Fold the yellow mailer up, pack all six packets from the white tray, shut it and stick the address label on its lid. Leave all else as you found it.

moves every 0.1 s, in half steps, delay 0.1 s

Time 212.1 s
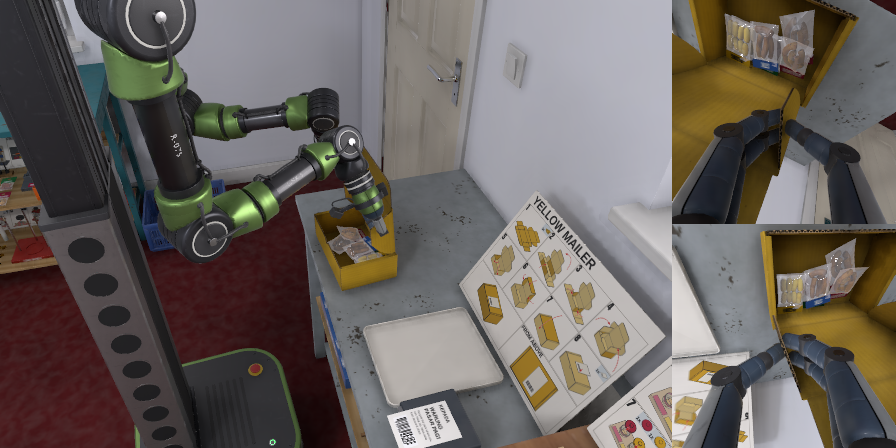C539 R517696494528591530473478594000t500494643i512506645m488511646e434645434 L503695540545589495449530581000t500508644i512494646m488495645e401645537

R471514515535562480500t500522486i500480489 L480514483498478470500
R462522502529536466500 L466524482505488461500
R453530488523514453500 L454532482512496450500
R449534484522504446500 L450536483516500446500
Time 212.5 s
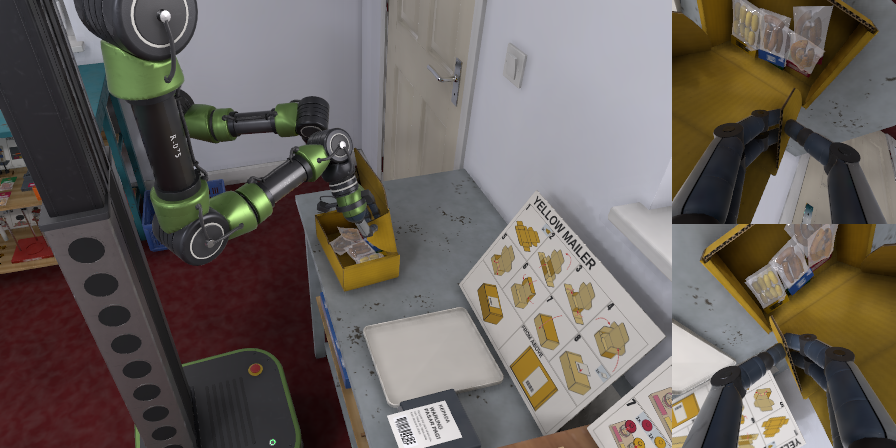C539 R514698496548582533500463593000t500495643i512506645m488511646e428645428 L500698538558581501445538575000t500508643i512494646m488494645e390645539

R450540485519500443500 L451542484516502443500
R456544486519498443500 L454546487516502443500
R461550486515492441500t500522488i500479489m500477488 L458552492521508445500t500477487m500520489
R466554482509486441500 L461556495525514446500
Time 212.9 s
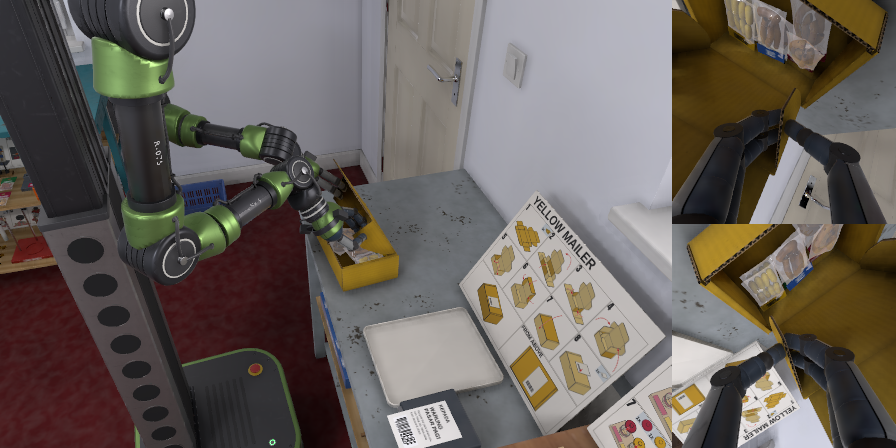C539 R507704494569561539489455589000t500495643i512506645m488511646e422643415 L494703536579560508457545579000t500508643i512494646m488494646e377642546

R469556482504480438500 L463558498532520448500
R473558481498478438500 L466562501536522450500
R478560482495478437500 L471564504540522452500
R483558483495480440500 L477560504540520454500
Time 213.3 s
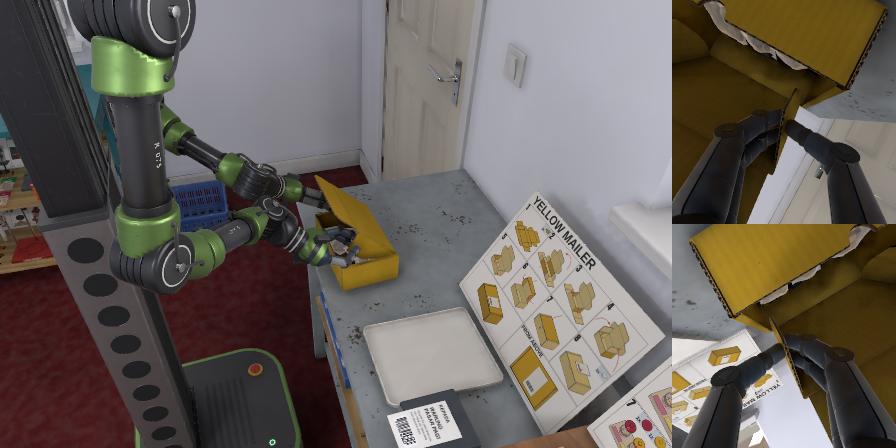C539 R503712491581535547467461586000t500495643i512506645m488511646e424642411 L489712536593535509477539589000t500508643i512494645m488493646e376642550

R488542489497486454500 L484544500529516466500
hold
R496508498
hold
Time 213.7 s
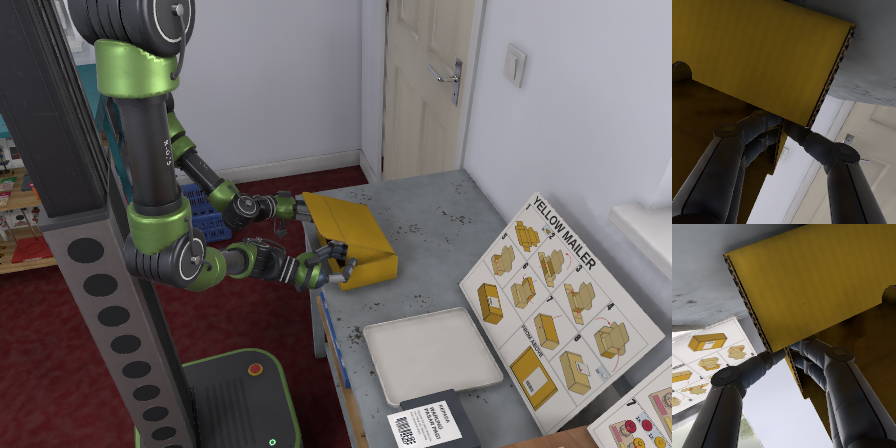C539 R502718489583517553453472584000t500494643i512506646m488510646e427644416 L487718536598517505490528596000t500508643i512494645m488494646e381643548

hold
L499502498500500500500
Rt500521488i500478488m500477487
Lt500478488i500521488m500522488
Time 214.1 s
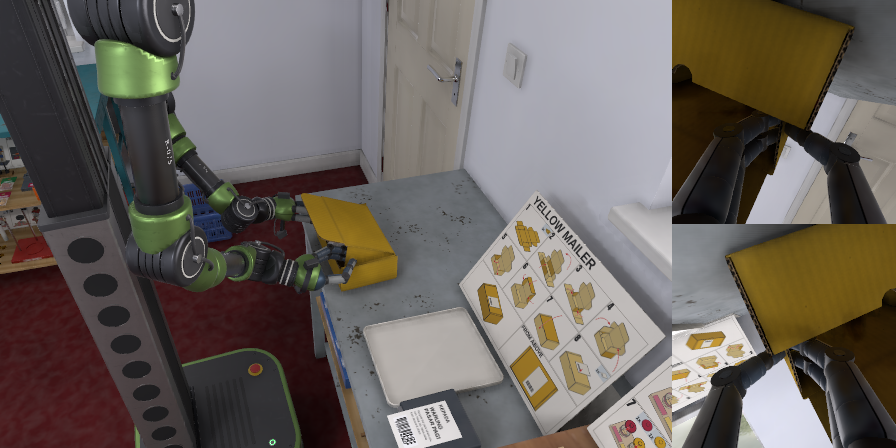C539 R501718489583517553452472583000t500494643i512506646m488510646e427644416 L486718536599516505490528596000t500508643i512494645m488494646e381643548

hold
Rt500516492i500483491m500482491 L497500500t500483492i500516492m500517492
R499492498t500506498i500494498m500494498 L498496501t500494498i500506498m500506498
R497486497t500499500i500501500m500501500 L494488502t500501500i500499500m500499500
R486474491t500498500i500502500m500502500 L484476500t500502500i500498500m500498500
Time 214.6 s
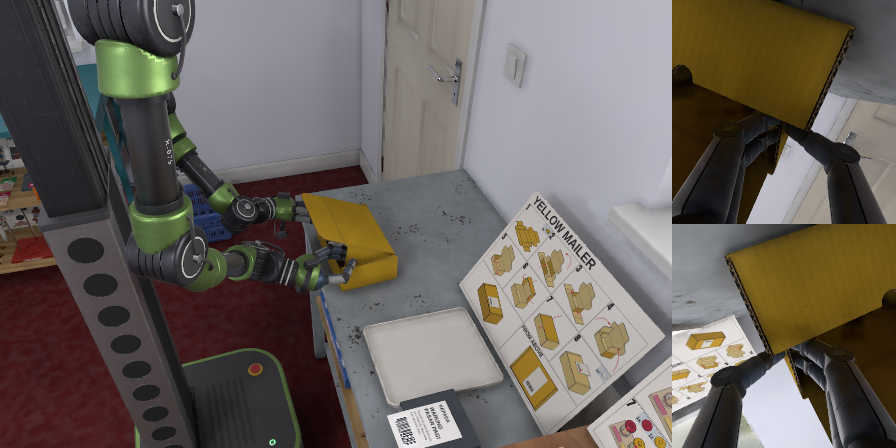C539 R502718489583517553452472583000t500494644i512507646m488511647e427644416 L486718536599516505491528596000t500509644i512494646m488493646e381643548

R473466484t500497499i500503499m500503499 L468466497t500503499i500497499m500497499
R446460475t500496499i500504499m500503499 L441460491t500504499i500496499m500496499
R424460465t500490500i500510500m500508499 L417460485t500510501i500490501m500490500
R408464456t500489502i500509501m500506500 L399464485t500511502
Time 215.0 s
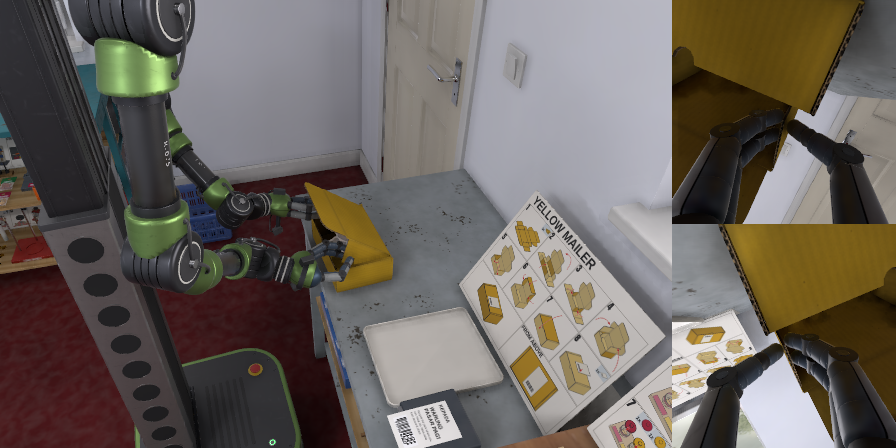C539 R497713487583517553452472583005t500490643i512510645m488515646e427642407 L481713536598517505490528596006t500513643i512490645m488489646e376641556

R405470450t500492502i500507501m500504500 L395470486t500506502i500493501
R428480457i500504501 L417480493
R458488473499498498500 L449488497i500498500
hold
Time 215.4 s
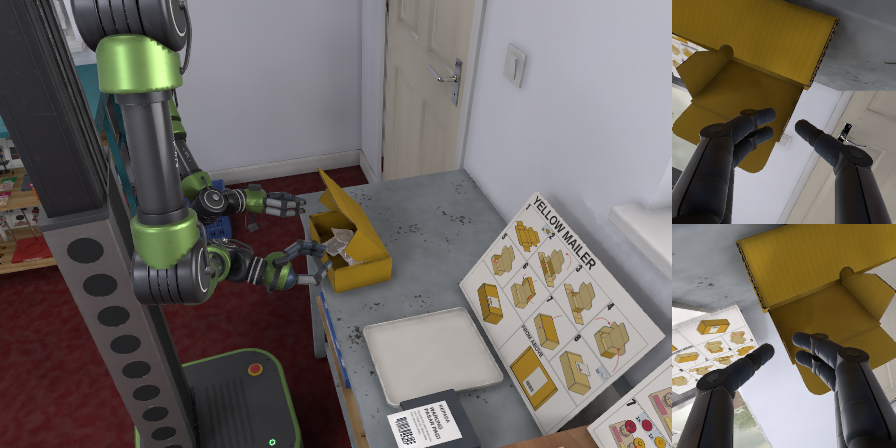C539 R483708480583517553452472583021t500480645i512518646m488519646e437639399 L466709533598517505490528596022t500520645i512482647m488481646e380638570

hold
R497500497500500500500
hold
hold
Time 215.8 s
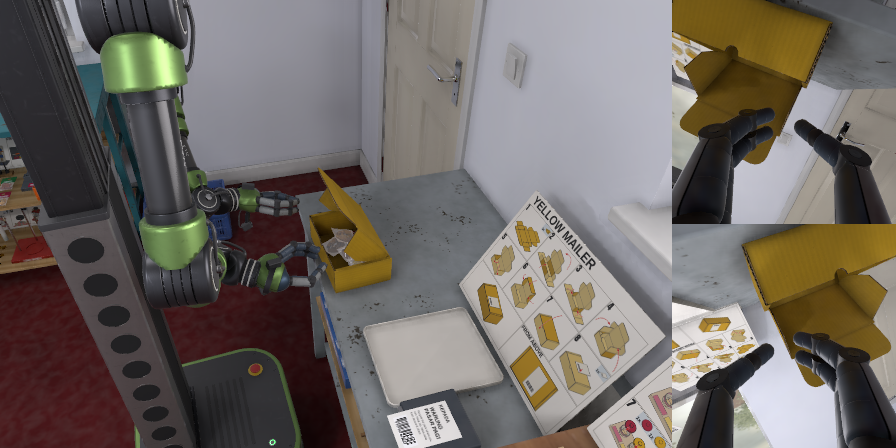C539 R482708479583517554452473583021t500480645i512519647m488519646e438639399 L465708534599516505490528596022t500520645i512481647m488481646e381637571

hold
hold
R498500501 L502500499
R498500501
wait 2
R483470499t500497500i500503500m500503500 L503486519508486536500t500503500i500497500m500497500
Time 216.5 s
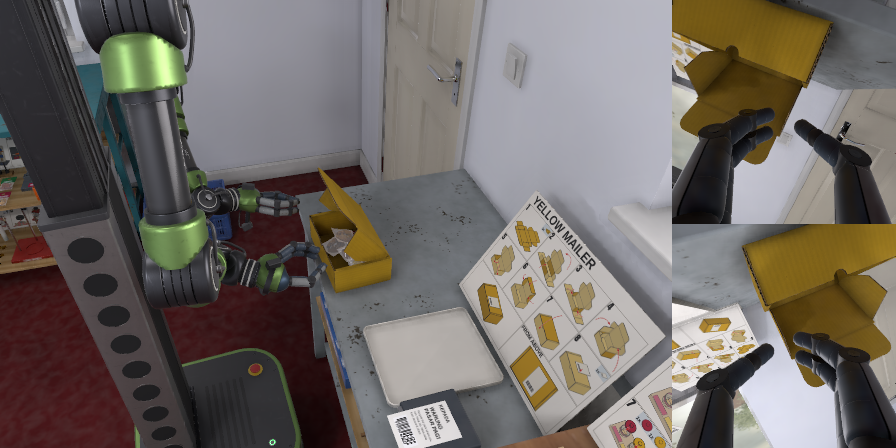C539 R482708479583517553452473583021t500480645i512519647m488519646e438639399 L465708533599516505490528596022t500520645i512481647m488481646e381637571

R469440498t500488500i500512500m500511500 L509472540514472570500t500509500i500491500m500491500
R459416502t500480500i500520500m500519500 L513464560512466596500i500491500
R460408509t500475500i500525500m500525500 L515464572506470601500
R470402521505508503500t500473500i500528500m500528500 L524472572495476597500
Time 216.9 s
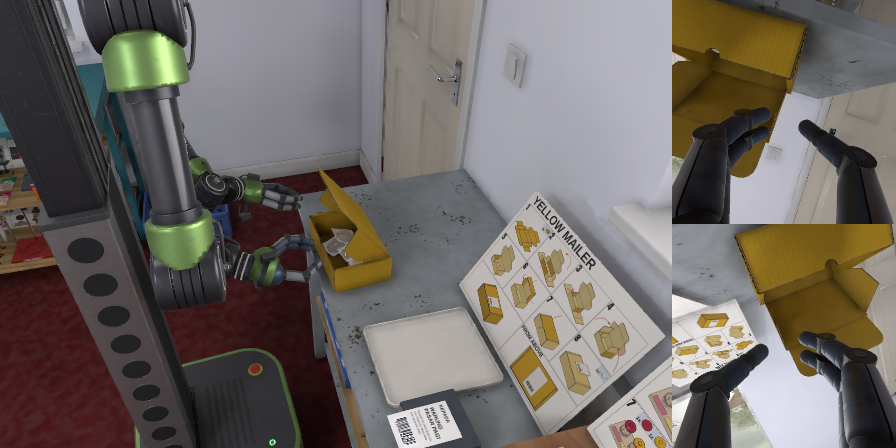C539 R478700479583517554452473583047t500467646i512532647m488531646e444637395 L466706540586547519470516594037t500528646i512474647m488474646e368636565

R485394540516522512500t500472500i500528500m500528500 L538480573483482592500
R498388555524536521500t500472500i500529500m500529500 L552490571473486588500
R512384562533544532500t500479499i500521499m500521499 L574500568461490585500
R526382565540546537500t500488499m500512499 L588508564448496583500
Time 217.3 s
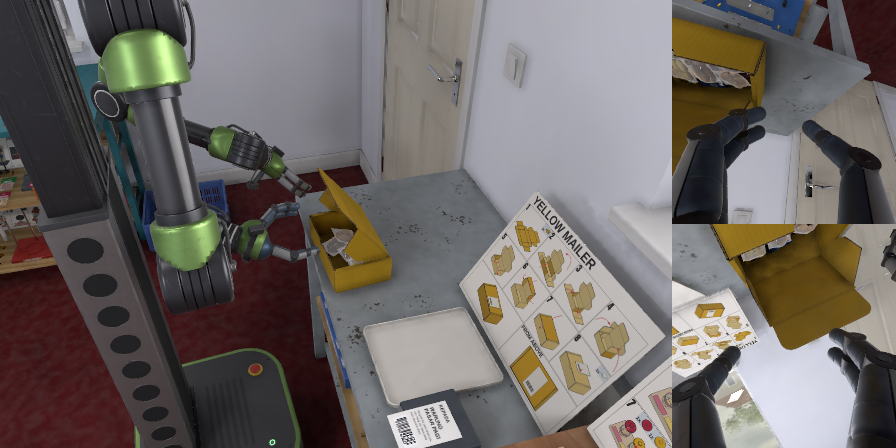C539 R475684485587519545464463586116t500433646i512566648m488566647e442638398 L471704551550584520456505589040t500529646i512472647m488472646e371641543

R538390568547544538500m500504500 L600512559436502575500
R546402574551540540500 L603514556425506566500
R552422577553538539500i500501500 L603514548418512549500
R554436580554534537500 L601514542414516533500
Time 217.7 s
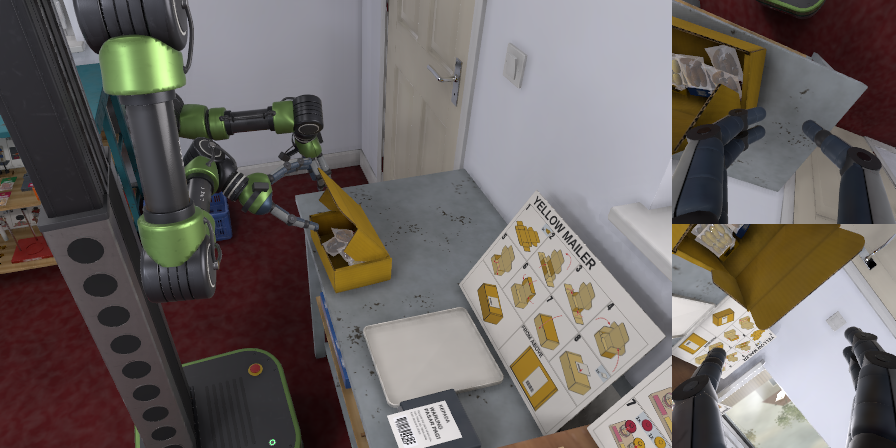C539 R481668495591530530494439579126t500425645i512573647m488574647e433642408 L485707559513598488452517586040t500529646i512472647m488472646e405645539

R554448580554532537500 L595516529413518513500
R554454580554530537500 L591518519414520496500
R552462577553530539500 L583520504418520479500
R550468575550528539500 L580522494424520463500
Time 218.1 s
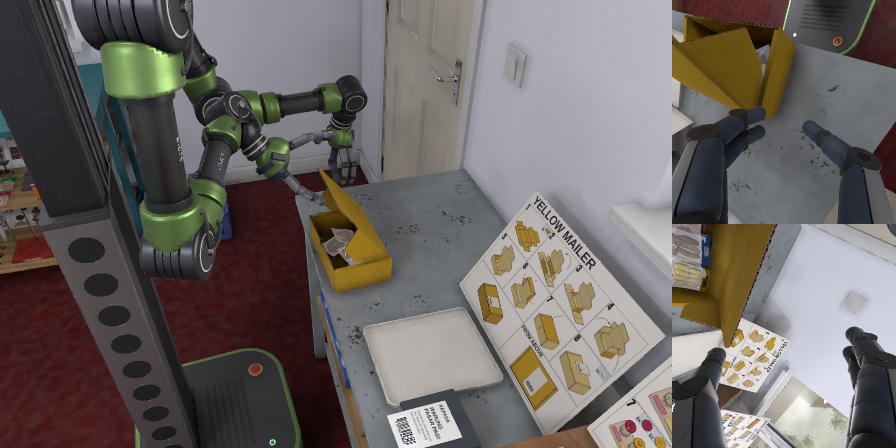C539 R490660507588541524522421557126t500425645i512574647m488574647e431645423 L500710562502582443457552574040t500529646i512472647m488472646e429639550

R546478574546526540500 L576528486435520448500
R545488572541524541500 L570530476447518440500
R542502572534522542500 L556530448465512451500
R538512568529518541500 L541528416
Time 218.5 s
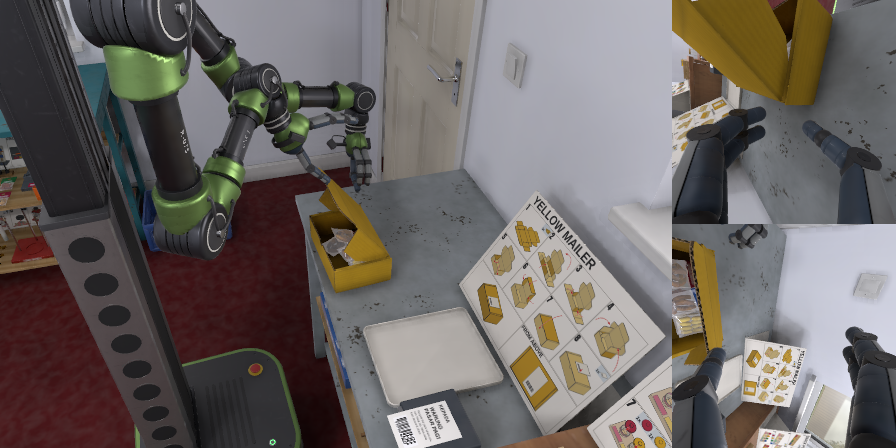C539 R497658519581554523546417532126t500425645i512574647m488574647e434645438 L512714560512555418482583553040t500529646i512472647m488472646e439633559

R527514548519512531500 L524524388
L513520379
L505514405
hold
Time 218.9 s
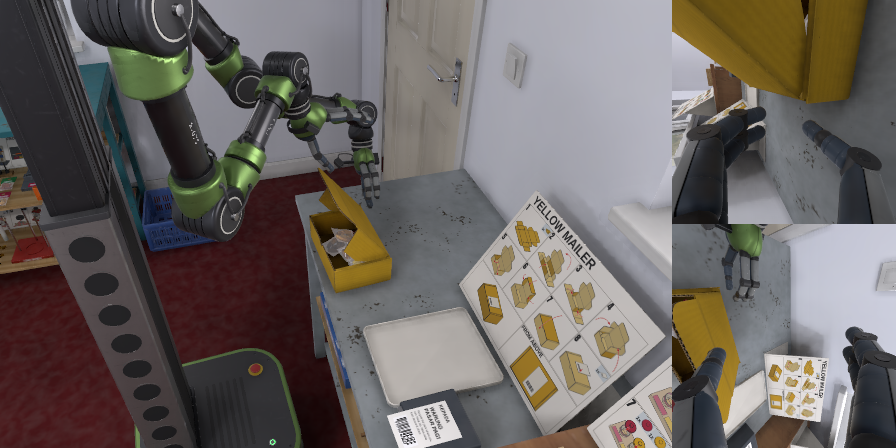C539 R501660527573564524561423521126t500425645i512574647m488574647e438644445 L517717544515550415491587549040t500529646i512472647m488472646e438635553

hold
hold
hold
hold
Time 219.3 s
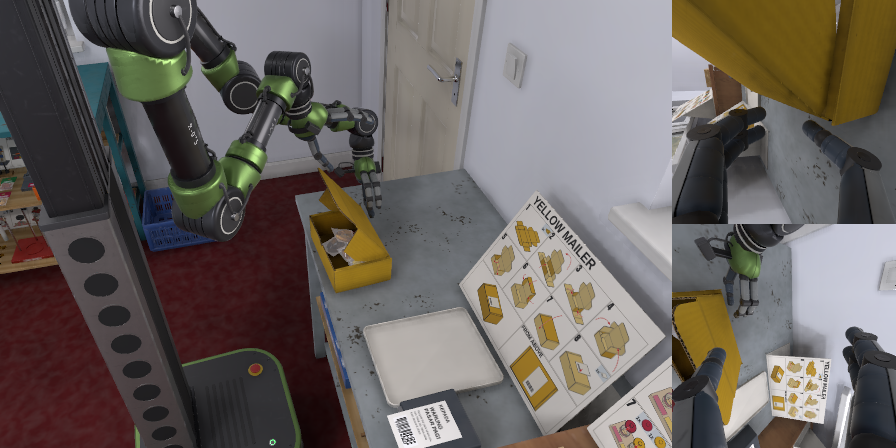C539 R501660527573564524561424520126t500425645i512574647m488574647e438644445 L517718540515550415491586549040t500529646i512472647m488472646e438636552

hold
hold
R496498495 L497496497
R496498495 L496496495
